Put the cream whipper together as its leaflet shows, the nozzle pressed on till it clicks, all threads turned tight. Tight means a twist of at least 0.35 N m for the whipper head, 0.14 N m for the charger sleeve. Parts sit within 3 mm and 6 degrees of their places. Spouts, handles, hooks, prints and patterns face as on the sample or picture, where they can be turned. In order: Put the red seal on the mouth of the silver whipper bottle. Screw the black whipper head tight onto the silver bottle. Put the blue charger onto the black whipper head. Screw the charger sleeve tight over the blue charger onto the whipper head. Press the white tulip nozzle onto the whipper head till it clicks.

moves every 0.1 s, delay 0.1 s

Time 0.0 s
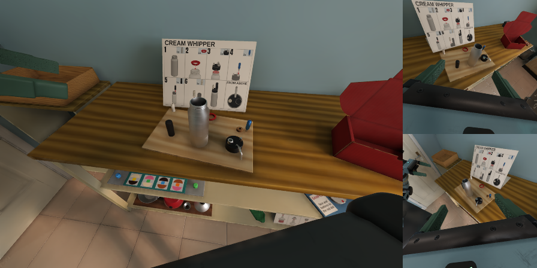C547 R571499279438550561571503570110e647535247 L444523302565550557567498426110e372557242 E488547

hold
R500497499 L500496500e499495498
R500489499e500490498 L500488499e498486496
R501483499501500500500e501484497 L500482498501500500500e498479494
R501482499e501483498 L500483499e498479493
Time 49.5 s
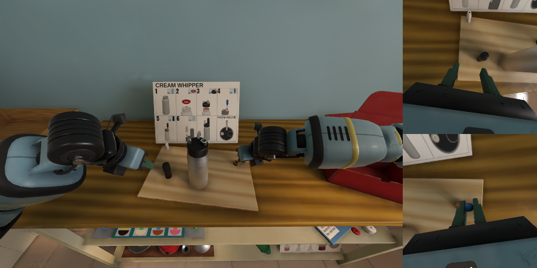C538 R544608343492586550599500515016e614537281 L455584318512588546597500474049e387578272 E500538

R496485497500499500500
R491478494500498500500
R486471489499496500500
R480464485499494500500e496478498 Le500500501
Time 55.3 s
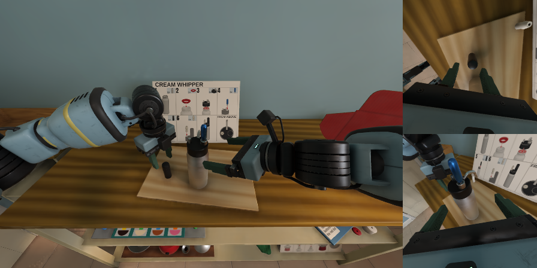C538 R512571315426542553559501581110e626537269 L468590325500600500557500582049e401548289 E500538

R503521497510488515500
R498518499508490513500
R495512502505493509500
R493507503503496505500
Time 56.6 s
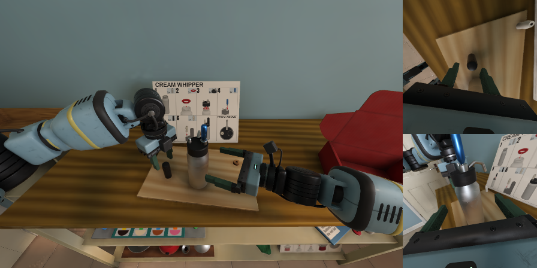C538 R508580315410514542542500591110e630565262 L468592326500600500557500582049e402550289 E500538

R472503510e476521518 L501520502
R472504511e475520517 L501520501
R478503510e479516513 L501515501
R485503507 L501511500
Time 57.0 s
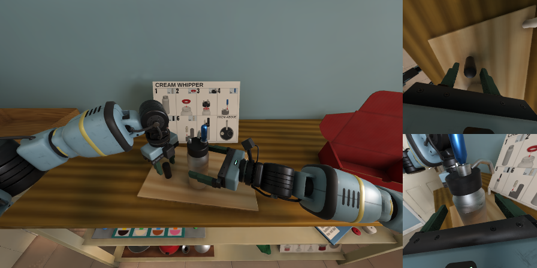C538 R497582319410514541542500591110e621574269 L469601327500600500557500582049e403553289 E500538

R492501503 L500505500
hold
L500500500
hold
R500500500500500500460 L500500500500500500471
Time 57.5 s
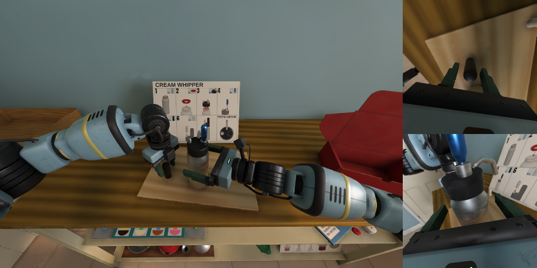C538 R494582321410514542542500591110e616577272 L469603327500600500557500582049e402555289 E500538

R500500501500500500460
R501500501500500500460
R501500501500500501468
hold
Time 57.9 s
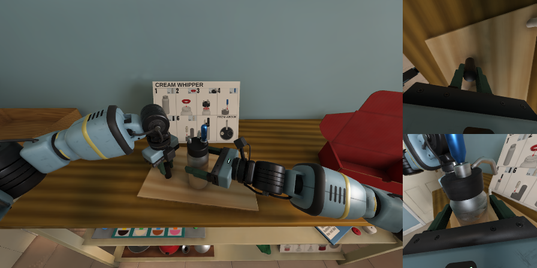C538 R494582321410514542542500591080e616577272 L469603327500600500557500582026e403555289 E500538

L501496500500499500500
L501490500500498500500
L503479499500497500500
L505468498500496500500
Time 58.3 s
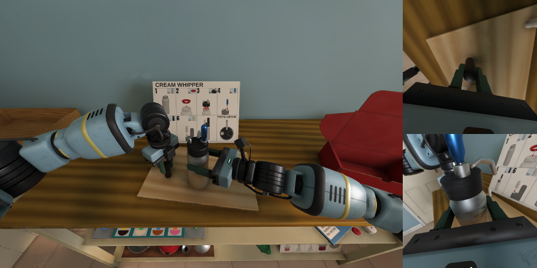C538 R494582321410514542542500591068e616577272 L469601327500600500556500583026e403554289 E500538

L508457498499495500500
L510448497499494500500e509462504
L511443496500494500500e511447502
L512442496500494500500e512444498
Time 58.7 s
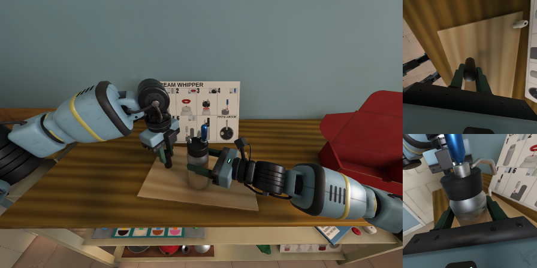C538 R494582321410514542542500591068e616577272 L472583326500600499550500587026e406543291 E500538

Re499504498 L514442496500493500500e516449496
L515444496500492500500e520452494
L521448495500491500500e525452491
L528452495500489500500e531458491
